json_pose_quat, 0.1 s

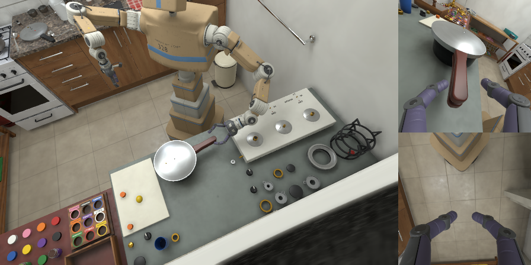R 338 -311 1015, 0 0 -100, 78 62 0, 25, tips 0 -21 146, 0 20 147. L 448 381 921, 56 -71 -42, -54 -70 46, 56, tips 0 37 146, 0 -36 147. Base. Camera 924 585 1970, -40 -25 -88, -38 92 -8
{"right": {"position": [0.338, -0.311, 1.015], "rotation": [0.001, 0.435, 0.901, 0.000], "gripper": 0.025, "thumb": [0.000, -0.021, 0.146], "index": [0.000, 0.020, 0.147]}, "left": {"position": [0.448, 0.381, 0.921], "rotation": [0.352, 0.829, -0.154, 0.406], "gripper": 0.056, "thumb": [0.000, 0.037, 0.146], "index": [0.000, -0.036, 0.147]}, "base": [0.000, 0.000, 0.000]}

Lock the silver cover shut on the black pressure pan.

{"right": {"index": [0.000, 0.020, 0.146]}, "left": {"position": [0.446, 0.382, 0.897], "rotation": [0.359, 0.828, -0.151, 0.404], "thumb": [0.000, 0.036, 0.146]}}
